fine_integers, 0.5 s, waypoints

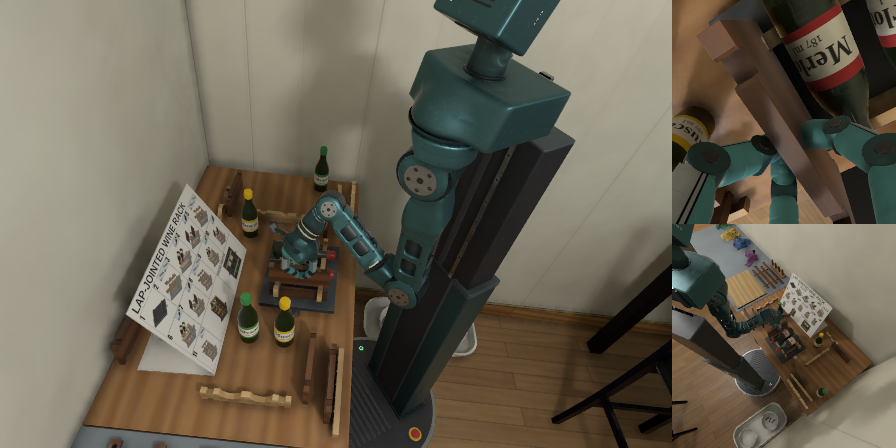R 244 -185 140, -1 -2 -100, -100 5 1, 5, tips 0 -5 152, 18 11 152, -5 3 151. Base. Camera 568 420 1026, -40 -58 -71, -87 49 10
24388,-18533,14032,21448,-22659,186,514,0,-522,15197,1844,1065,15226,-527,304,15128,0,0,0

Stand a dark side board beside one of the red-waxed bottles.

24365,-18694,13632,21860,-22924,214,4043,0,2667,12693,-2146,-1272,11798,2979,-1741,11346,16,0,0
